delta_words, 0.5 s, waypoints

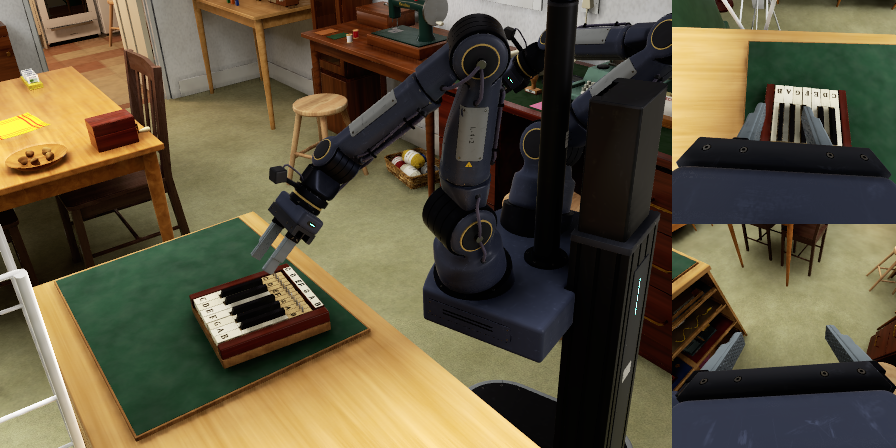R 317 597 1718, -70 59 40, 43 -9 90, 110. L -188 663 1095, -65 69 -32, -44 0 90, 48. Base. Camera 844, -4 48 88, 100 9 0

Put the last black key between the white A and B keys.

R right 0 L up 20 tipright 1 open 11 B500500500
